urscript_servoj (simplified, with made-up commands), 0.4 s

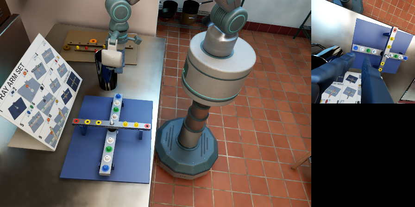R joints -35 27 105 8 45 26, 457 332 1140, -2 11 -99, -6 99 11, 22. Torso joints 342. Base. Camera 266 1017 1777, 2 -65 -76, -98 -15 10
servoj([-0.6149, 0.4725, 1.8379, 0.1429, 0.7806, 0.4527])
rq_move(192)
set_torso([0.342])
set_base([0.000, 0.000, 0.0000])

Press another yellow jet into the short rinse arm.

servoj([-0.4252, 0.4022, 1.9658, 0.1608, 0.7477, 0.2272])
set_base([0.000, 0.000, -0.0001])
